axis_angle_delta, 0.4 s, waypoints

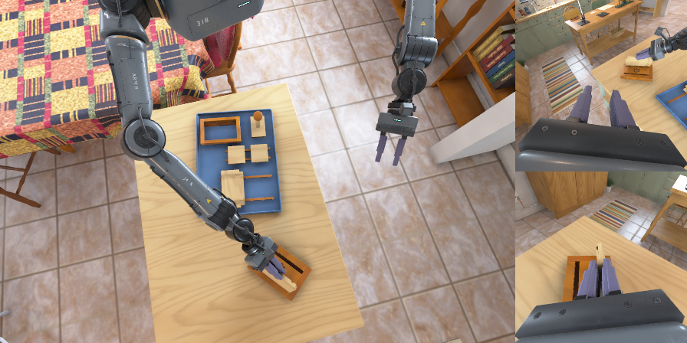R 800 -209 121, 82 22 -53, 41 -87 27, 11. L 674 194 339, 67 -59 -46, -74 -57 -35, 34. Base. Camera 738 -250 1079, -27 15 -95, 48 88 0

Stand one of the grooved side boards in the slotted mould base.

right position: -0.1 0.1 -0.4; rotation: 0.37 0.63 0.68 0.1; gripper: 0.0
left position: 0.1 0.1 0.0; rotation: -0.10 0.57 0.81 0.3
base: 0.0 0.0 0.0
